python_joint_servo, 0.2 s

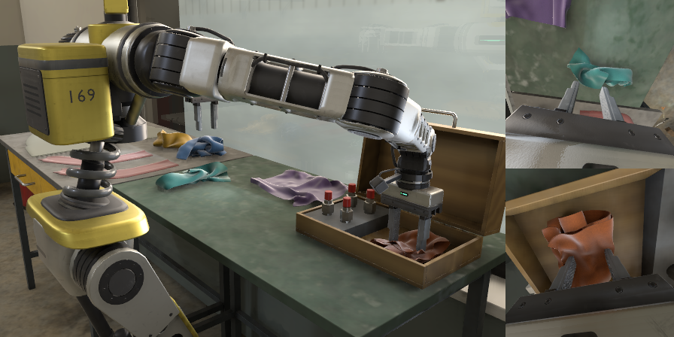R joints 71 60 -94 82 -96 69 24, 459 -381 787, -1 0 -100, 1 100 0, 54. L joints 97 63 -101 108 92 -84 -50, 419 294 931, 0 0 -100, -100 7 0, 40. Torso joints 401. Base. Camera -343 -896 1207, 59 76 -28, 78 -62 -1
right.servo_j([1.248, 1.050, -1.641, 1.432, -1.682, 1.207, 0.418])
right.gripper.move(0.054)
left.servo_j([1.689, 1.108, -1.767, 1.884, 1.598, -1.470, -0.876])
left.gripper.move(0.040)
torso.move(0.401)
base.move(0.000, 0.000, 0.000)

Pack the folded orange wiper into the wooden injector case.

right.servo_j([1.246, 1.049, -1.641, 1.430, -1.683, 1.205, 0.417])
right.gripper.move(0.063)
